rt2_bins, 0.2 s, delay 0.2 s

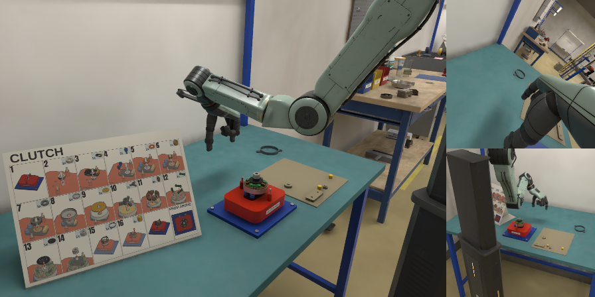R 587 180 145, 0 0 -100, 32 -95 0, 63, tips 20 0 149, 19 113 150, 8 52 89, -13 48 80. Base. Camera -382 694 587, 81 -44 -39, -46 -89 3

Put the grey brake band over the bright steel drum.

0 136 109 122 129 124 143 115 128 128 128 128 128 128 128 128 128 128 128 128 128 128 128
